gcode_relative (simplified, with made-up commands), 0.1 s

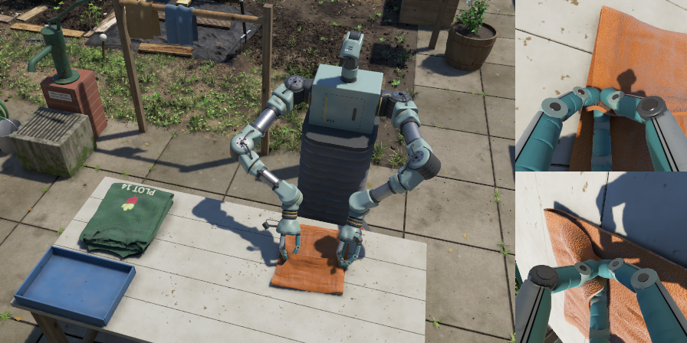R 641 -98 33, 63 11 -77, -74 38 -56, 0, tips 0 -9 144, 4 -1 145, -10 2 146. L 612 116 33, 64 -9 -77, 55 -64 53, 2, tips 0 7 147, 7 -5 148, -9 -4 149. Base. Camera 1757 86 1523, -71 -19 -68, -27 96 1

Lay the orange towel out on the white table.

T1 G91 G1 X-2.4 Y0.1 Z-0.2 A0.0 B0.0 C0.0 S41.4
T2 G91 G1 X-0.9 Y0.1 Z0.2 A0.1 B0.3 C0.3 S51.4
